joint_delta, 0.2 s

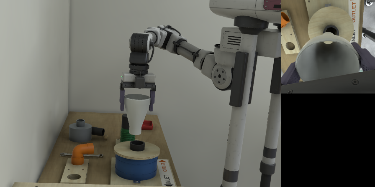R joints 13 105 -78 131 -71 89 -20, 435 284 255, 0 0 -100, -64 -77 0, 91. Torso joints 652. Base. Camera -445 1317 613, 63 -75 -22, -76 -65 6

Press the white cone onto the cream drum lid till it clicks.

R509493478527478481532490
